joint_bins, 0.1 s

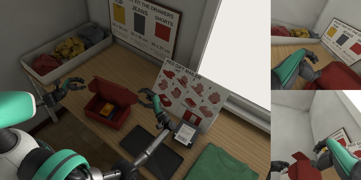R joints 40 19 0 53 130 -79 -54, 590 -186 1017, 0 100 -10, 62 8 78, 30, tips 15 24 125, 23 70 125, 7 69 125, -10 40 66, -22 39 59. L joints 15 46 -32 129 -13 -62 136, 531 157 981, 73 -56 -40, -60 -80 2, 30, tips 15 -24 124, 24 -69 125, 6 -69 125, -10 -40 66, -22 -39 60. Torso joints 272. Base. Camera -21 -493 1854, 57 31 -76, 49 -87 1

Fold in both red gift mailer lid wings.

125 137 122 137 120 140 153 79 128 128 128 128 128 128 128 128 128 128 128 128 128 128 128 128 128 128 128 128 128 128 80 128 128 128 128 128 128 128 128 128 128 128 128 128 128 128 128 128 128 128
